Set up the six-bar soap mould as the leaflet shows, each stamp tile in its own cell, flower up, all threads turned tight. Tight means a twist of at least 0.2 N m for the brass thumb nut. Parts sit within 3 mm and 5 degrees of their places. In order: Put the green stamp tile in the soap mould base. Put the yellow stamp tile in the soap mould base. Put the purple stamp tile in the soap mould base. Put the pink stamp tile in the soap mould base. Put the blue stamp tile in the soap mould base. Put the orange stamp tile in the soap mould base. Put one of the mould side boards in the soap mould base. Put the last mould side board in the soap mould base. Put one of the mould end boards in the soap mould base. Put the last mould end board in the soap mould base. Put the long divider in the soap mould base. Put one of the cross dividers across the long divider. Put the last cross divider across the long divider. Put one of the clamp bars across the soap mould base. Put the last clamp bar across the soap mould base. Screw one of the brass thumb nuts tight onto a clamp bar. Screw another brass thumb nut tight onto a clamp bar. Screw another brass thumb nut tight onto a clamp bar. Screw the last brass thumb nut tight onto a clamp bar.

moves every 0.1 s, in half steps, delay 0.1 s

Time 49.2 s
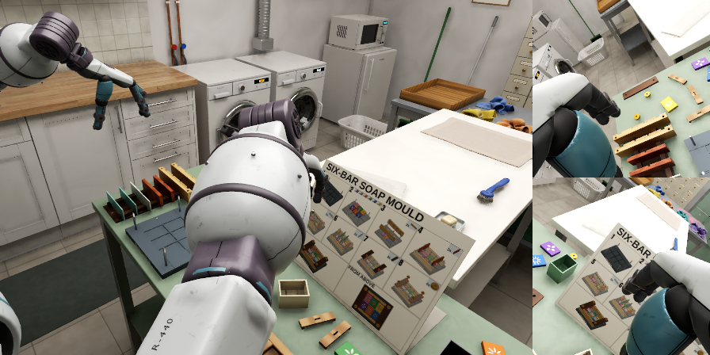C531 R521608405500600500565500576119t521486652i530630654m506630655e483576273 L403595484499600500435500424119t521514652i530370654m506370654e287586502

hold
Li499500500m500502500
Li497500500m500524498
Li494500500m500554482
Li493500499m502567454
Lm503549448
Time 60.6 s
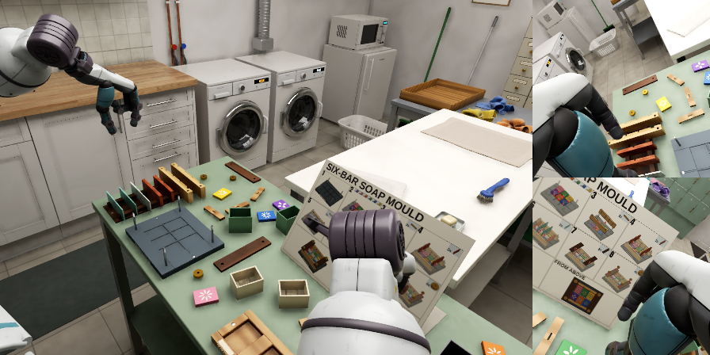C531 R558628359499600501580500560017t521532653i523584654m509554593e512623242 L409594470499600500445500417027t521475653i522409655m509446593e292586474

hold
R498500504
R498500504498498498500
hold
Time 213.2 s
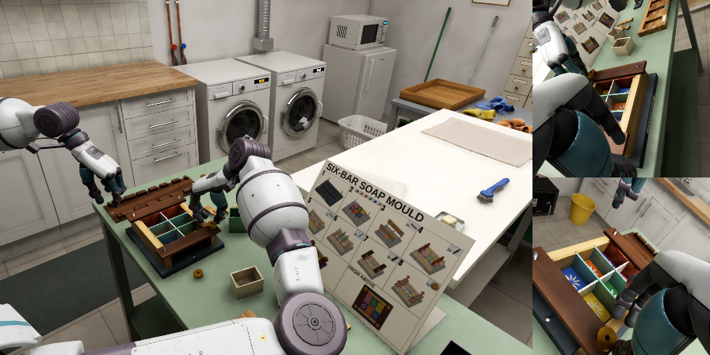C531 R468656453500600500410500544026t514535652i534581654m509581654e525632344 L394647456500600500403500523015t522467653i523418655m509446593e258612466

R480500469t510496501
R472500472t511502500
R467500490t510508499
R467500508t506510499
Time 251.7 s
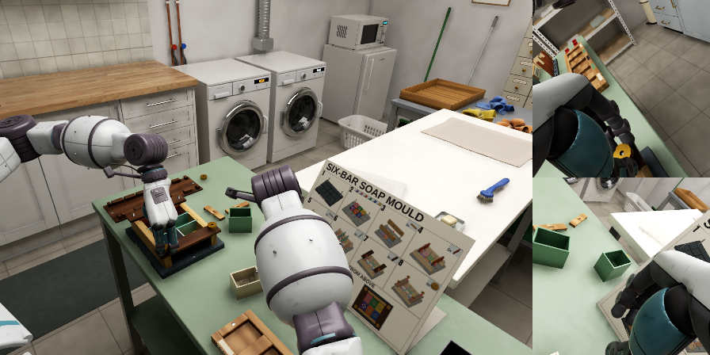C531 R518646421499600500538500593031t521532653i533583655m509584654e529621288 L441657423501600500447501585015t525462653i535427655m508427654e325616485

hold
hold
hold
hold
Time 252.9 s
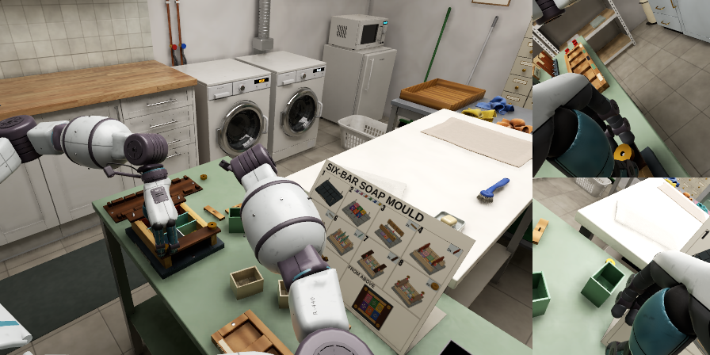C531 R515650448498600500572501570031t521532653i533583655m509584654e529619322 L441657423501600500445501584020t524465653i535424655m508425654e325615485

R524518618500556496500e458492648 L490446535500484500500t498505500i499491499m501492500
R539518613500556496500e449494643 L480436565500470500500t498502500i499494500m501495500e442464496
R553516608500556496500e443496631 L470434588500460500500t499499500i499498500e423464489
R566516596500556496500e436496624 L467440600500454500500t499498500e417466489
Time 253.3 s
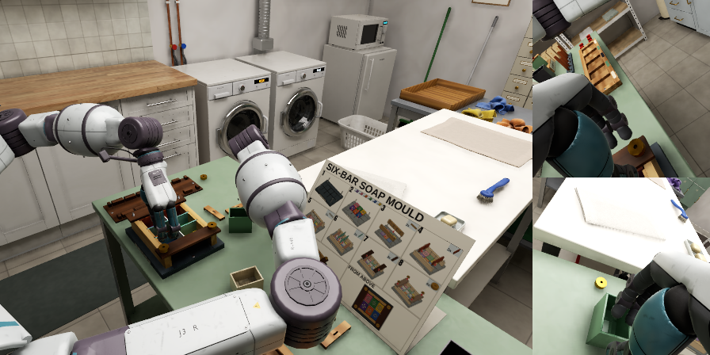C531 R522655476497600499596503529031t521532653i533583655m509584654e518618361 L438644433500600500433500574033t522469653i534416655m509417654e314607484

R578518569500556496500e439498604 L467444604500450500500i500501500e421472487
R582518541500554496500 L469442606500450500500e427474485
R567514510502542496500 L469442604500450500500e437472482
R545506491502526494500 L467440604502452500500e443472482
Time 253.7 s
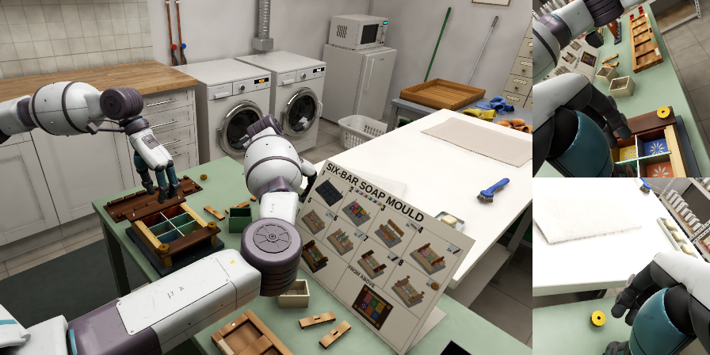C531 R537658489497600499600503493031t521532653i533583655m509584654e508617377 L432633453500600499413500548031t521468653i534416655m509417654e302603481

R525508486500512496500 L465444602502452500500e451476483
L469438604502450500500e461470483
L467444604502450502500e469470484
L469444608502450500500e477468484
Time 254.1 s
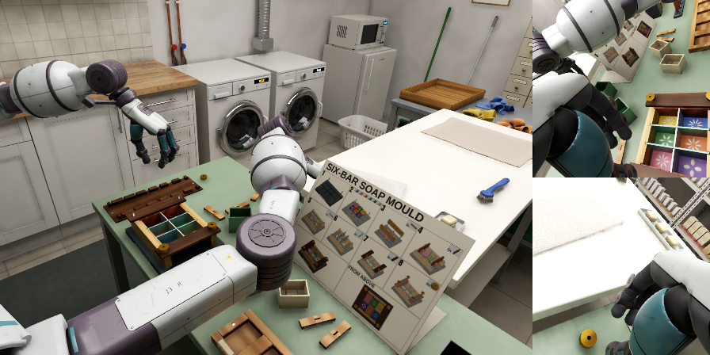C531 R543659487499600500598501481031t521532653i533583655m509584654e506618379 L424619479500600499400500508031t521468653i534417655m509417654e290596477

L469444606502452500500e483472487
L469444604502452502500e496484494
L472446596504454502500e508494501
R500500500 L474454587504460502500e506490498
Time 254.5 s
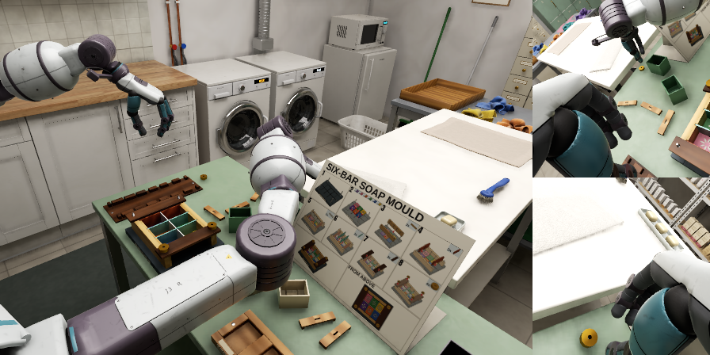C531 R543659487499600500598501481031t521532653i533583655m509584654e506618379 L417606502500600499404499472031t521468653i534417655m509417654e288592475

L482464567504470500500
L489476543502478500500
L495488520
L500496506
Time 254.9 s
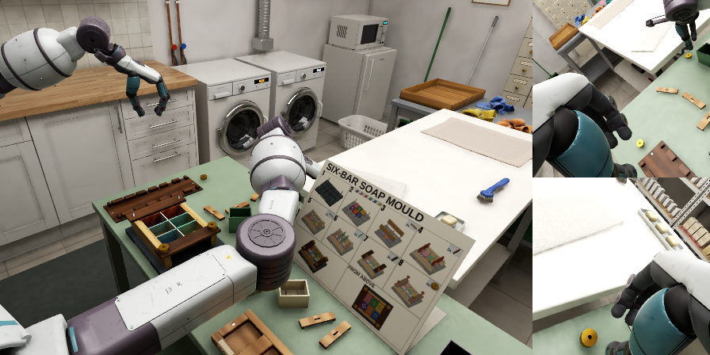C531 R543659487499600500598501481031t521532653i533583655m509584654e506618379 L413600515500600499412500453031t521468653i534417655m509417654e289590475

hold
hold
hold
hold
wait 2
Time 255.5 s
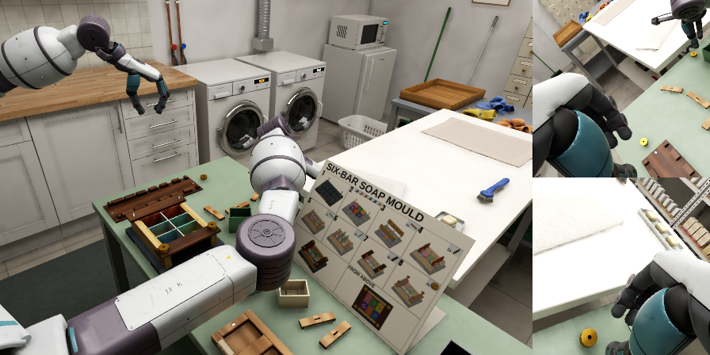C531 R543659487499600500598501481031t521532653i533583655m509584654e506618379 L413599515500600500412500452031t521468653i534417655m509417654e289590475

L498500500
hold
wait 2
R501518508
R503538518
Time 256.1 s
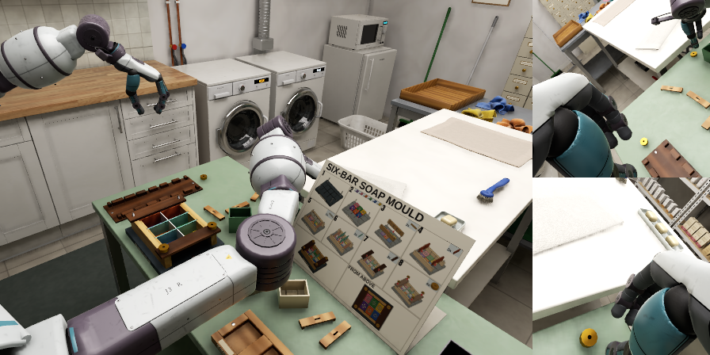C531 R543659487499600500598501481031t521532653i533583655m509584654e506618379 L413599515500600500412500452031t521468653i534417655m509417654e289590475

R504556524
R504562524t500501501i501498500
R505554514t500504501i501495500m500496501
R502540504i500495500
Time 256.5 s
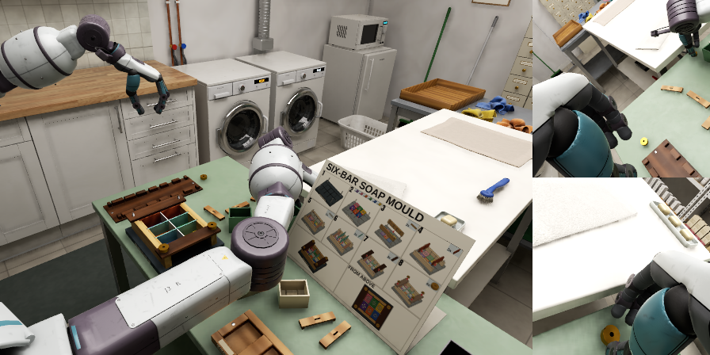C531 R544671492499600500598501481030t521532653i534582655m509584654e503623383 L413599516500600500412500452031t521468653i534417655m509417654e289590475

R500520500502500498500t500506500i500494500m500496500
Rt500506500i500494500m500494500
Rt500506500i500494500m500494500
Rt500501499i500499499m500495500
